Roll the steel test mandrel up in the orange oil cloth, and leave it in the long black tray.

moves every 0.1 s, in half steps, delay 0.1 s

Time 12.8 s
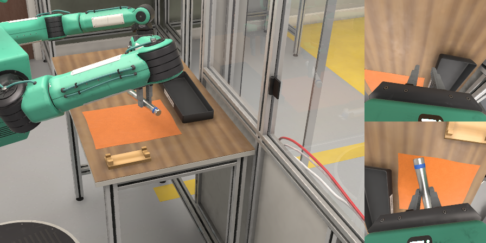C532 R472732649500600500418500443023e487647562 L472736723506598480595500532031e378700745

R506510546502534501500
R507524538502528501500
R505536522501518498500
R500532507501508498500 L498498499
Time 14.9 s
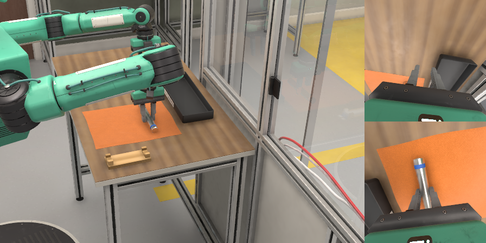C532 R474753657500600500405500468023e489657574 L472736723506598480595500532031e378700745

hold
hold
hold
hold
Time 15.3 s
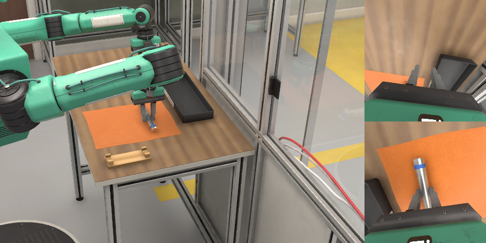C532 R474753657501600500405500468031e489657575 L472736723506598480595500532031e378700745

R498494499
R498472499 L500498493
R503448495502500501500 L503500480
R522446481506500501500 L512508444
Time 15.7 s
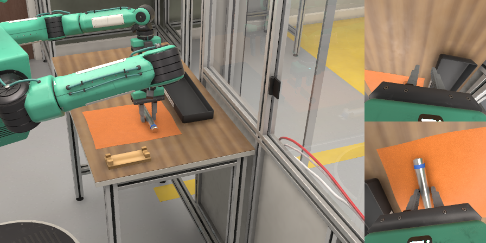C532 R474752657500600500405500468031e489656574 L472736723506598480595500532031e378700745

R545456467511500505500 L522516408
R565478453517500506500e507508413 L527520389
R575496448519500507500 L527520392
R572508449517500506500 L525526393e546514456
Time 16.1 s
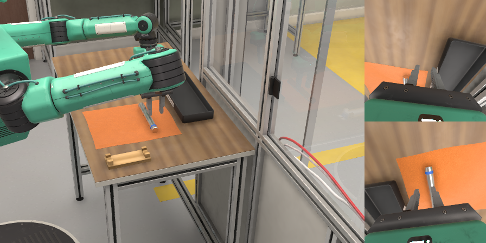C532 R483743651497600508405500468031e489654560 L477740706506598480595500532031e385703740

R564518455516500505500 L523536403
R539536472511500502500 L512546439
R514546490504500500500 L502552478
R497540501 L498540499
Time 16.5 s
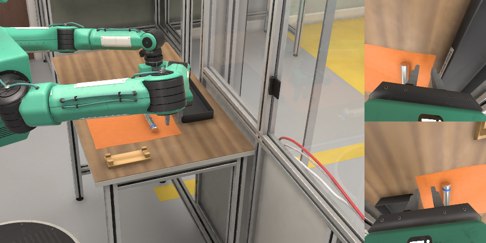C532 R497748642493598520405500468031e490662544 L482748687506598481595500532031e393708731

R496526502 L496526502
R497512501 L497512501
R498506499
hold
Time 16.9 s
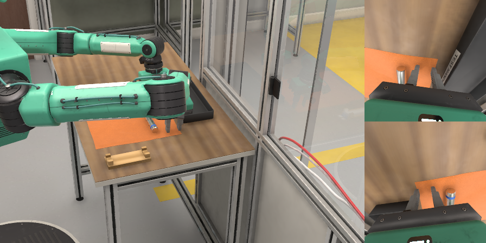C532 R497753642494598520405500468031e491665545 L482753686507598481595499532031e392710730

hold
R497504498500500500494 L494508499499500502494
R492502497 L491502499
R489500495500502500494 L488502497500500500494
R486500496 L486502496
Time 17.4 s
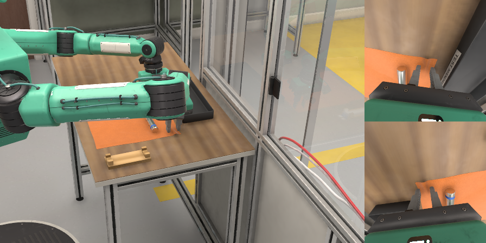C532 R496753642493598520405500468025e491665544 L481753686507598481595500532025e392711731

R486502496498500499494 L486502496499500502494
R488502497 L487502499
R489500498500500500495 L488502500500500500495
hold
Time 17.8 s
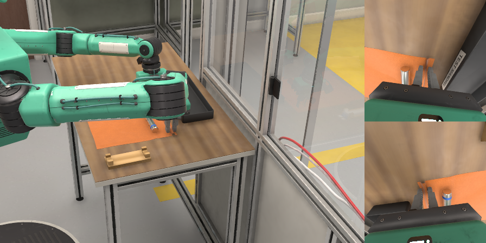C532 R494753641494598520405500469014e491665544 L479753685507598480595500532013e391711732

R496502500500500500497 L496502500500500500497
R496502500
L496502502499500502497
hold
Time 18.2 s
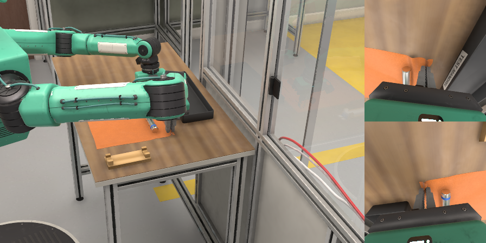C532 R494753641494598520405501469006e491665543 L479753685507598481595499532002e390711732

R496498500499500502497 L496500500
R489482498499500502504 L491486499500500500504
R482464496500500500504e496478495 L483468497
R469452490 L473454495
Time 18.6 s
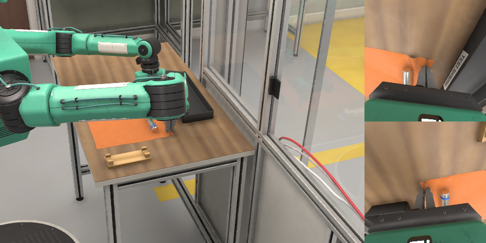C532 R493752640493598520405499469005e490664543 L478752685506598480595500532002e390711732

R455454486 L462454488
R447468483 L453466485
R443482481 L448478484e477496521
R441498482 L447494483
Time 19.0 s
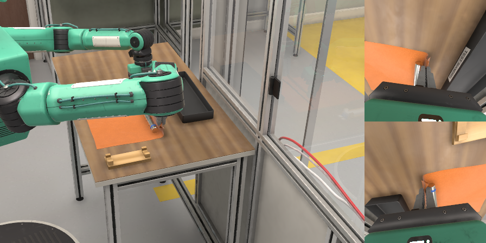C532 R484744638494598520405500469006e489659539 L471743683507598481595500532002e387709736

R442506483 L447506486
R448512484 L454514487
R456518487e501498503 L462518488
R465520488e501502510 L469518490
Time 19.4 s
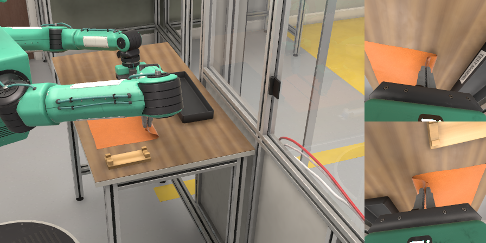C532 R473745634494598520405500469006e488658536 L460744680507598480595500532002e381711740

R473518490 L474516493
R484510495 L484510495
R492502497
hold
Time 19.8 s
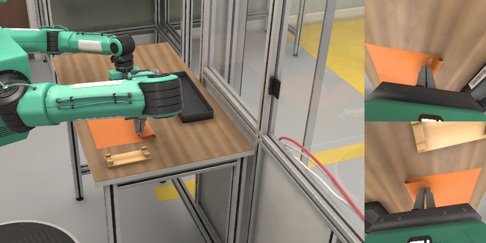C532 R467748632493598520405500469006e488659537 L455748678507598480595500532002e378714741

hold
hold
hold
hold
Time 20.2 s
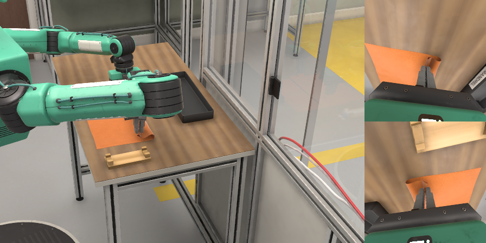C532 R467748632493598520405500469006e488659537 L456748678507598480595500532002e378714741

R500498500500500500510 L497498501500500500511
R498498499500500500507
hold
R497498501
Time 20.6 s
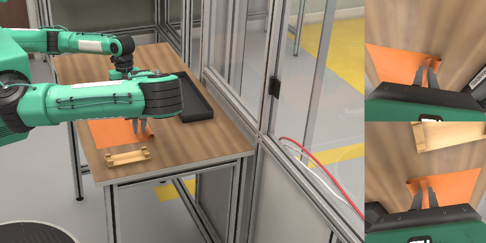C532 R467748632493598520405500469013e488659537 L455748678506598480595500532013e378713741

R497490501 L497490501
R492466502498498499500 L493466500
R490452508498490496500 L485448512
R498468522496478495500 L477446545
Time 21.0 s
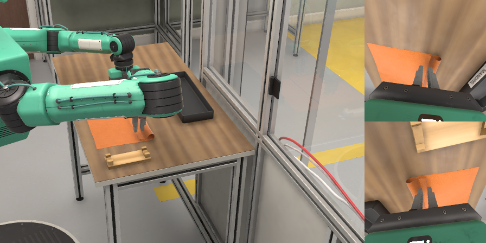C532 R467746632493598520405500468013e488658536 L455745678506598480595500532013e378712741

R505492536493470496500 L474454576
R507502542492466495500 L475462588e451472537
R508504543493466493500 L476466591e450472535
R509504539493466493500 L475464588e452474531
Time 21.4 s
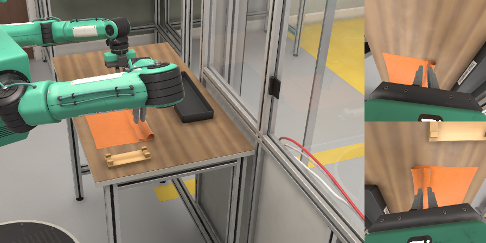C532 R468742639493599514414501449013e489655546 L450735692507598480595500532013e370707748

R509504539493464493500e503498559 L474462587
R509504539494464494500e501498559 L474464587
R511504540494466494500 L476466584
R511504540493466493500 L480470570
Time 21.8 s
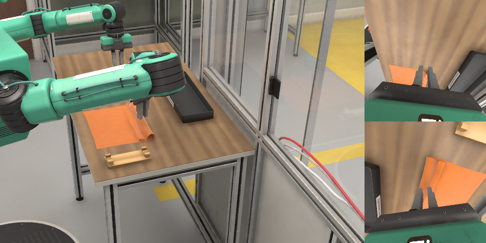C532 R470743647495600507430502428013e489654558 L445727711507598480595500532013e359701755

R511502540493466493500 L485478550
R509504534494470494500 L492488524
R507504526496476495500
R504500512
